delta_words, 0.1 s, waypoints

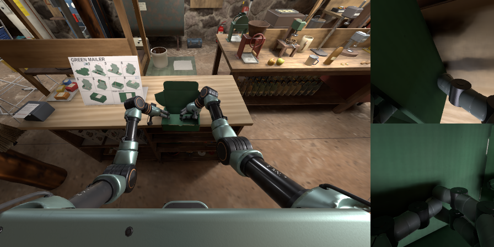R -12 612 501, -57 82 0, -82 -57 -3, 0, tips 0 2 141, 12 8 146, -12 7 146. L -130 596 512, 46 80 39, -87 30 40, 16, tips 0 14 142, 12 -23 146, -12 -16 144. Base. Head 0 53. Camera 1484, 0 80 60, 100 0 0

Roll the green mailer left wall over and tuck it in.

R down 17 near 6 tipnear 1 tipright 1t500496502i500492498m500496499 L left 3 up 4 away 5 tipright 2 close 16t500478488i500531487m500514494 B500500500
